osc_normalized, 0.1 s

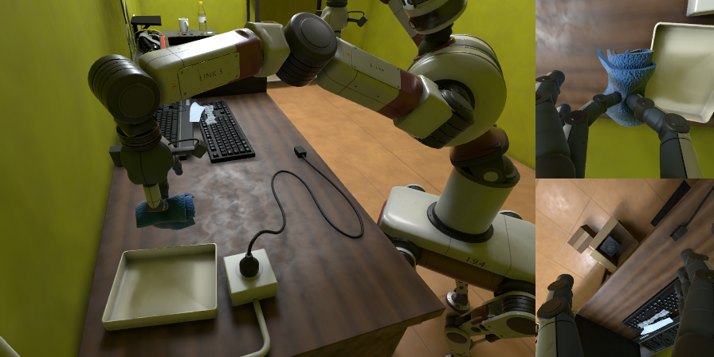R 546 1 256, 0 0 -100, 0 100 0, 126, tips 0 -75 145, 23 74 147, 0 74 147, -23 74 147. L 632 660 133, 11 -17 -98, -57 80 -20, 4, tips 0 11 144, 23 -77 145, 0 -11 146, -23 -78 145. Camera 254 961 504, 37 -72 -58, -88 -47 2

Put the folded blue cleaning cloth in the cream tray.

[0.000, 0.000, 0.000, 0.000, 0.000, 0.000, -1.00, 0.000, 0.000, 0.000, 0.000, 0.000, 0.000, 0.000, 0.000, 0.000, 0.000, 0.000, 0.000, -0.006, 0.008, -0.004, 0.000, 0.000, 0.000, 1.00, 0.000, 0.000, 0.000, 0.000, 0.000, 0.000, 0.000, 0.000, 0.000, 0.000, 0.000, 0.000]
